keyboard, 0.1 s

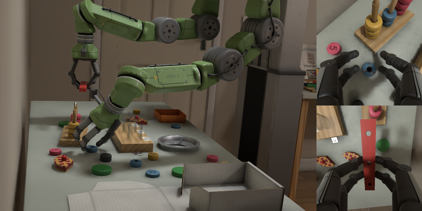R -250 269 1522, 0 100 1, -99 0 -13, 18, tips 18 -17 146, 18 17 146, -18 17 145, -18 -17 146. L -182 385 1234, -48 79 37, 61 0 79, 43, tips 19 29 146, 18 -29 147, -18 -30 147, -18 29 147. Base. Camera 418, 1 21 98, 100 -7 0

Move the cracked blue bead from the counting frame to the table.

R> x15 L> r13 s1
